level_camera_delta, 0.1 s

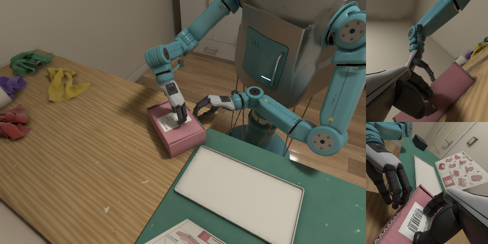R -55 579 548, -1 100 -1, 41 -1 -91, 45, tips 14 17 124, 21 78 125, 4 77 124. L 23 614 577, -74 65 -17, 63 76 14, 17, tips 15 -31 125, 21 -63 125, 4 -63 125. Base. Camera 664, -5 75 66, 100 6 0

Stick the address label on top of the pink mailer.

R517509510501500499489t502509499i500494499m500497500 L498503497500500499501t500500500i500500500m500498501 B500500500
